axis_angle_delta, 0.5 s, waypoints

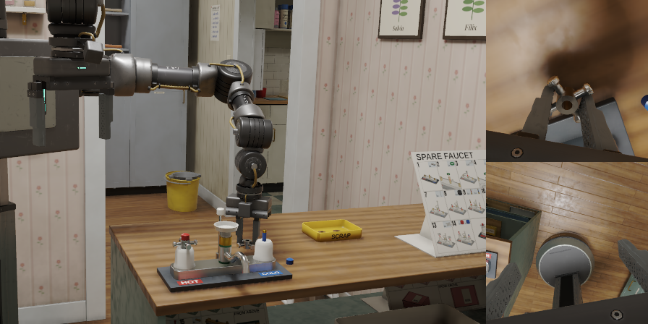R 599 -156 397, 0 0 -100, 0 -100 0, 110. L 455 462 45, 0 0 -100, 90 43 0, 30. Base. Camera 1433 -717 550, -64 75 -19, 76 65 4

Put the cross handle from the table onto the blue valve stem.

right position: 0.0 -0.1 0.0
left position: 4.7 -2.4 9.4; rotation: 0.02 -0.01 -1.00 5.2; gripper: 2.2
base: 0.0 0.0 0.0
